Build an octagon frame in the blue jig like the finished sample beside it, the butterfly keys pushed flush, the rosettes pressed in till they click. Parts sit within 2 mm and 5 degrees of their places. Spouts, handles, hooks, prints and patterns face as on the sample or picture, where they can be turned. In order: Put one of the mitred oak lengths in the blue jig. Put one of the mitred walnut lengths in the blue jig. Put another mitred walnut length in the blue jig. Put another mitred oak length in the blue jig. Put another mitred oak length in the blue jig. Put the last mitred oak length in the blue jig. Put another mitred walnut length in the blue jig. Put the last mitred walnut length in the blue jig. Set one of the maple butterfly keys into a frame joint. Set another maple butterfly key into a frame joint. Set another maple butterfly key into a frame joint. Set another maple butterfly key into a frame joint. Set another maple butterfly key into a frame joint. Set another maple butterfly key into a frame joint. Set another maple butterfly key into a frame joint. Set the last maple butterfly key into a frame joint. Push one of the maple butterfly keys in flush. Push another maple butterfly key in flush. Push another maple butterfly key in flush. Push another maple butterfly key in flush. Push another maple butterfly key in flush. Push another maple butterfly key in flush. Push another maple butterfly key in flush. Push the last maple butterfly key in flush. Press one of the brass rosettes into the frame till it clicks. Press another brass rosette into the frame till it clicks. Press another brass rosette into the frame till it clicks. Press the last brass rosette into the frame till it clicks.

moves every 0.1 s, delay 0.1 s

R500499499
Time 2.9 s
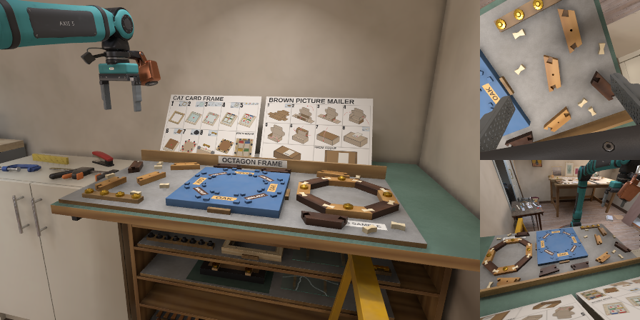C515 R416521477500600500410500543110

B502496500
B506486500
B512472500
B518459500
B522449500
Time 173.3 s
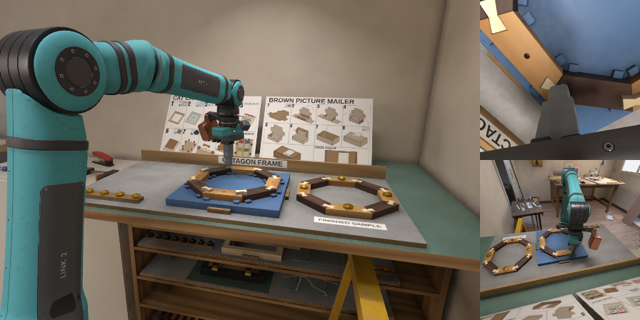C515 R494567492500600500439500421000

R462494478
R462496477
R468499481
R476501486
R486502492
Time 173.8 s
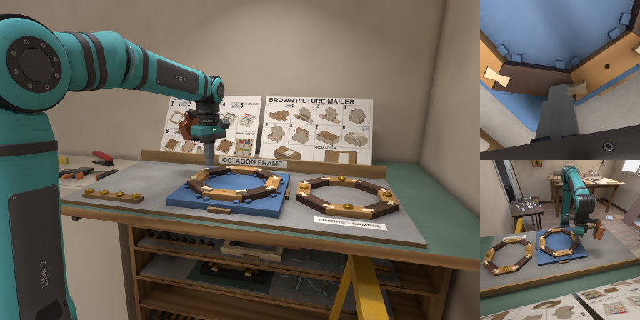C515 R479565483500600500439500421000

R492503495
R497503497
R499504498
R500508499
R500511499
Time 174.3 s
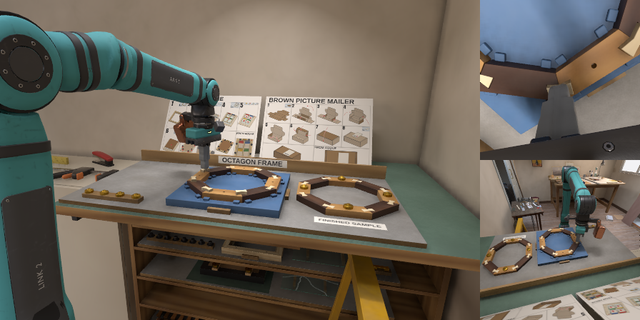C515 R476567481500600500439500421000

R500513499
R500515499
R500515500
R500513500
hold
hold
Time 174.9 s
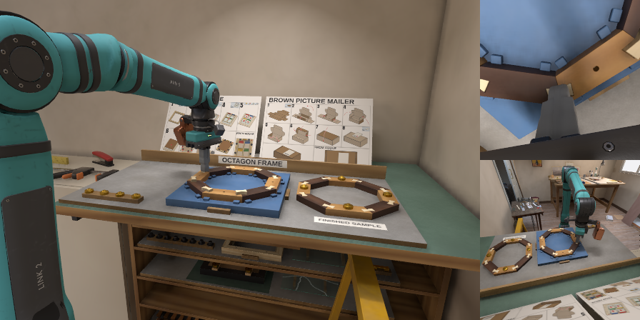C515 R476569481500600500439500421000

R500505500
R499497499
R498492494
R496487486
R493486473
R490489464
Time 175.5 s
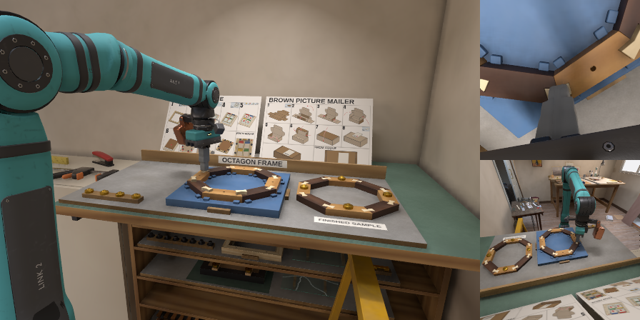C515 R476568480500600500439500421000

R488494458
R488497457
R490499464
R493501473
R496502484
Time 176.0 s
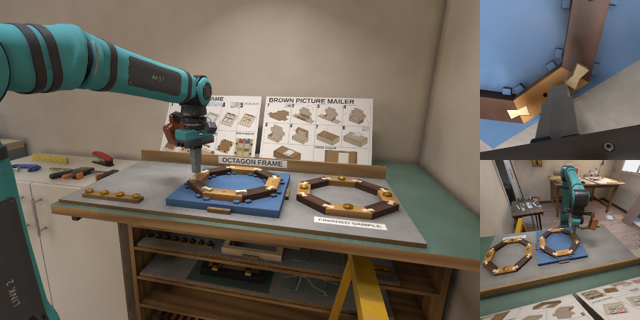C515 R471565463500600500439500421000

R498503491
R499504496
R499505498
R499507499
R499510499
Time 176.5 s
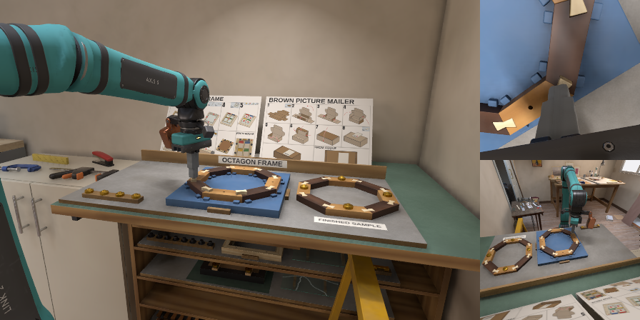C515 R470567459500600500439500421000

R499513499
R500515499
R500514499
R500513499
hold
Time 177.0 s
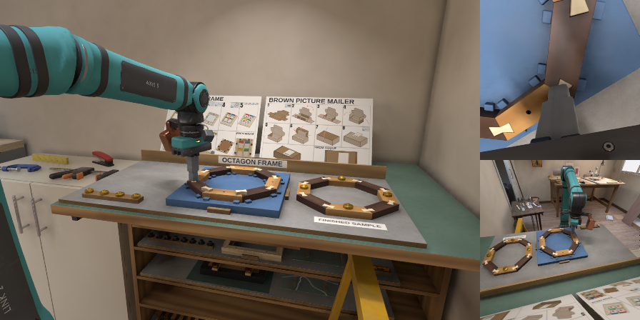C515 R470569459500600501439501421000

hold
R500505499
R500497499
R502492494
R506487488
R512486476
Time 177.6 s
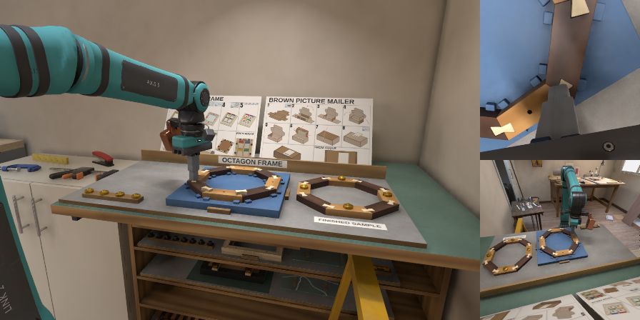C515 R471568458500600500439500421000

R517489468
R521494462
R521498461
R518500467
R513501475
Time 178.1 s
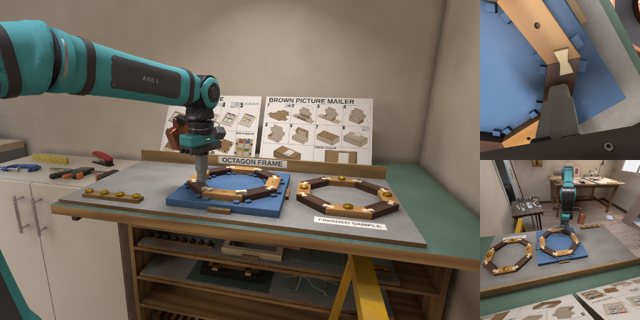C515 R479565444500600500439500421000

R508502485
R504502492
R501504497
R500505499
R499508499
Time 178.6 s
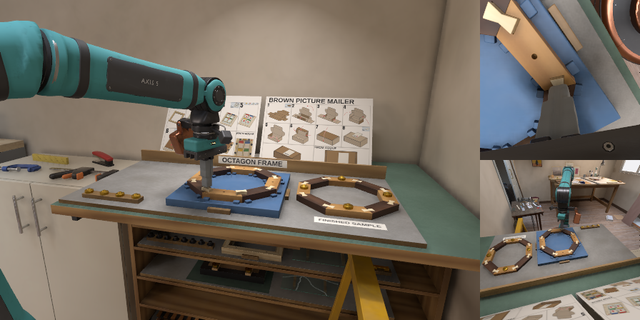C515 R482567439500600500439500421000

R499510499
R499512499
R499514499
R500514500
R500513499
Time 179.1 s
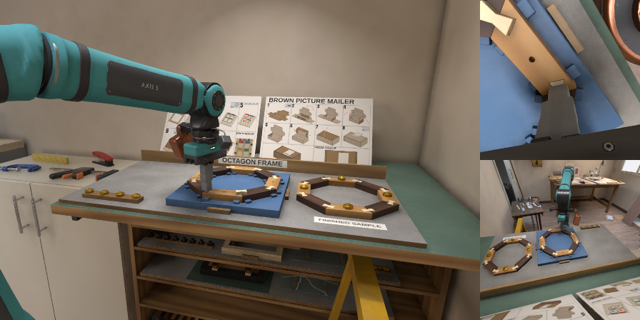C515 R482569439500600500439501421000

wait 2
R500505499
R500497499
R505491498
R512487496
R524487492
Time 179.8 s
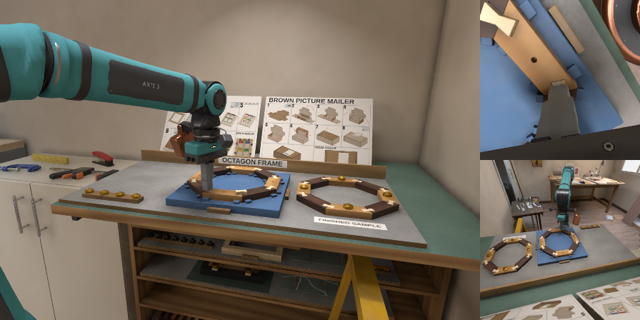C515 R483568439500600500439500421000

R534490489
R541494488
R542498488
R535500490
R526501492
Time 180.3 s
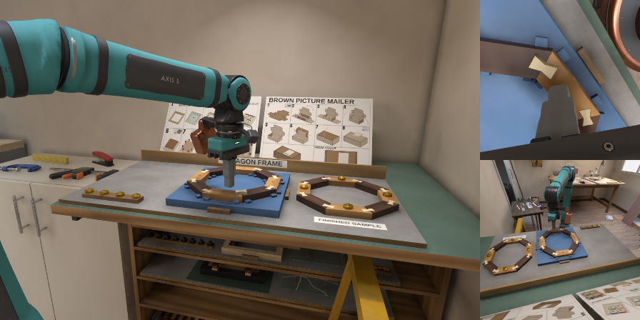C515 R499565435500600500439500421000

R515501494
R507502496
R502503499
R500505500
R500508500
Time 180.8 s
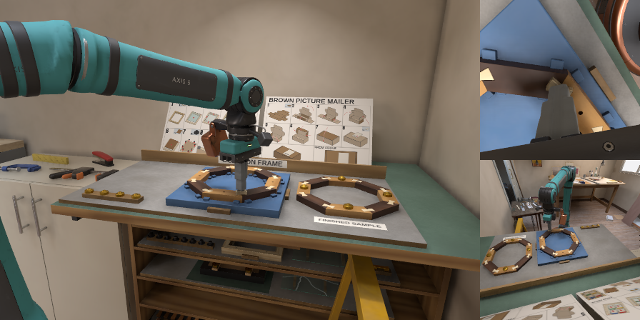C515 R505567433500600500439500421000

R499511499
R499513499
R499515499
R499515499
R499513499
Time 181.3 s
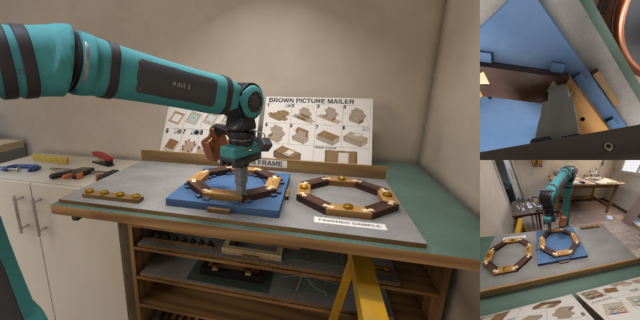C515 R505569433500600500439501421000

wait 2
R499510499
R499506499
R497497500
R492487500
R479481502500499500500
R465480504500498500534
R451488506500497500500
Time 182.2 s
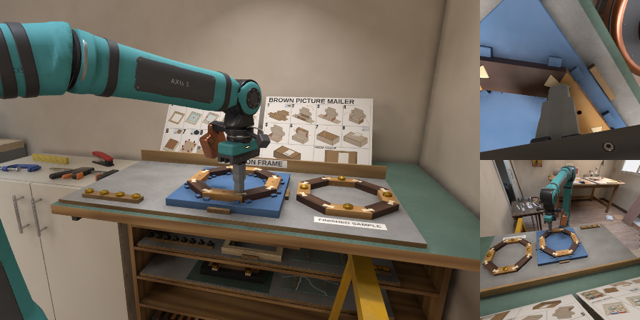C515 R502567434500600500440500420000

R443495508500497500500
R439498509501496501500
R438499509501496501500
R437499509501496501500
R437499509500497500500
